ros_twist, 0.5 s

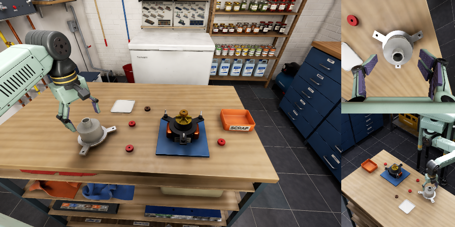R 699 198 107, 0 1 -100, -71 70 0, 93. Base. Camera 239 -17 474, 75 -16 -65, -21 -98 0

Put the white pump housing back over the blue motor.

twist: {linear: {x: 0.000, y: 0.000, z: -0.065}, angular: {x: -0.01, y: 0.00, z: -0.03}}
gripper: {position: 0.093}
cmd_vel: {linear: {x: 0.000, y: 0.000}, angular: {z: 0.000}}
